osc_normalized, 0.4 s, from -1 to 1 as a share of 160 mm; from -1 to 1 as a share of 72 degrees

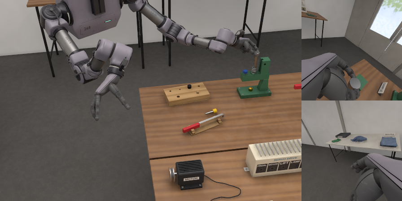R 722 -307 497, 69 -13 -71, -27 -96 -9, 96, tips 15 -12 123, 26 105 124, 5 106 125, -16 106 122, -40 102 103. L 559 698 283, 73 31 -61, 49 -86 14, 10, tips 16 -31 123, 22 -67 125, 5 -45 63, -12 -43 55, -28 -40 51. Base. Camera 1626 -756 1330, -65 44 -62, 59 81 -4

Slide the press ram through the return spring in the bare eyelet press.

[0.000, 0.000, 0.000, 0.000, 0.000, 0.000, -1.00, 0.000, 0.000, 0.000, 0.000, 0.000, 0.000, 0.000, 0.000, 0.000, 0.000, 0.000, 0.000, 0.000, 0.000, 0.000, 0.002, -0.002, -0.110, 0.000, 0.000, 0.000, 1.00, 0.000, 0.000, 0.000, 0.000, 0.000, 0.000, 0.000, 0.000, 0.000, 0.000, 0.000, 0.000, 0.000, 0.000, 0.000, 0.000, 0.000, 0.000]
